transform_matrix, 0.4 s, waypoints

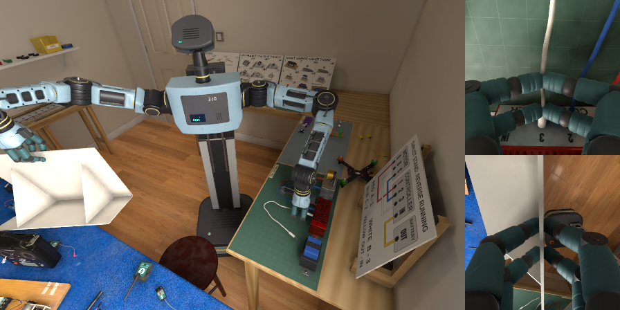R 404 -551 391, -17 0 -99, -99 0 17, 0, tips 19 -6 130, 19 6 130, -19 6 130, -19 -6 130. L 428 368 19, 4 7 -100, -88 47 0, 0, tips 19 6 108, 19 -6 108, -19 -6 108, -19 6 109. Base. Camera 986 129 800, -78 -3 -62, 2 100 -8
right matrix: -0.003 -0.985 -0.171 0.404 -1.000 0.003 -0.001 -0.551 0.001 0.171 -0.985 0.391; gripper: 0.000; thumb: 0.019 -0.006 0.130; index: 0.019 0.006 0.130; middle: -0.019 0.006 0.130; ring: -0.019 -0.006 0.130
left matrix: -0.473 -0.880 0.037 0.428 -0.878 0.474 0.070 0.368 -0.079 0.000 -0.997 0.019; gripper: 0.000; thumb: 0.019 0.006 0.108; index: 0.019 -0.006 0.108; middle: -0.019 -0.006 0.108; ring: -0.019 0.006 0.109
base: 0.000 0.000 0.000

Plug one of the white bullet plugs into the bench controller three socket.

right matrix: -0.003 -0.985 -0.170 0.405 -1.000 0.004 -0.003 -0.550 0.003 0.170 -0.985 0.392; thumb: 0.019 0.022 0.112; index: 0.019 -0.035 0.089; middle: -0.019 -0.036 0.088; ring: -0.018 0.034 0.095
left matrix: -0.471 -0.881 0.038 0.428 -0.879 0.473 0.068 0.370 -0.078 -0.001 -0.997 0.018; thumb: 0.019 -0.002 0.102; index: 0.019 0.006 0.099; middle: -0.019 0.005 0.099; ring: -0.019 -0.006 0.098
